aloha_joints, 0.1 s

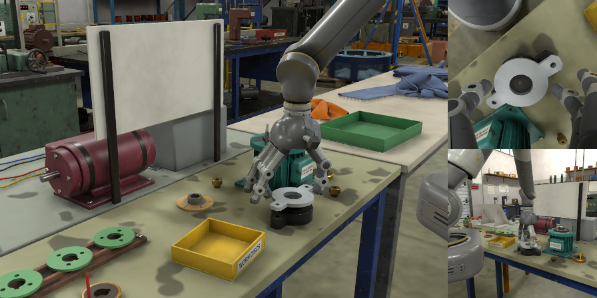R joints -2 29 38 119 -40 46 -39, 437 266 73, 0 1 -100, 8 100 1, 100, tips 0 -65 176, 30 98 175, 0 59 178, -30 97 174. Torso joints 720. Camera -474 720 495, 91 -29 -31, -30 -95 1
[-0.043, 0.513, 0.663, 2.084, -0.696, 0.807, -0.674, 0.66, 0.000, -0.065, 0.176, 0.030, 0.098, 0.175, 0.000, 0.059, 0.178, -0.030, 0.097, 0.174, 0.720]

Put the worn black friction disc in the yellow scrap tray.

[-0.032, 0.497, 0.676, 2.080, -0.684, 0.830, -0.695, 0.70, 0.000, -0.065, 0.176, 0.030, 0.114, 0.166, 0.000, 0.065, 0.178, -0.030, 0.115, 0.164, 0.720]
